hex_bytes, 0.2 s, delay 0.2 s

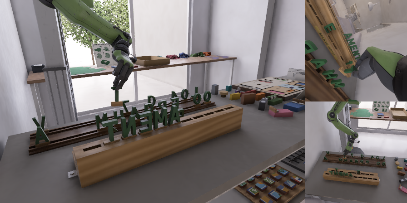R -129 161 644, -38 80 -46, 57 -19 -80, 1, tips 15 36 125, 16 60 125, 6 44 72, -10 40 64. Base. Camera 321, -1 32 95, 100 3 0

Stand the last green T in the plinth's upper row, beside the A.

8E19ED76D8707E284CFF3800800800800800800800800800800800800800800800
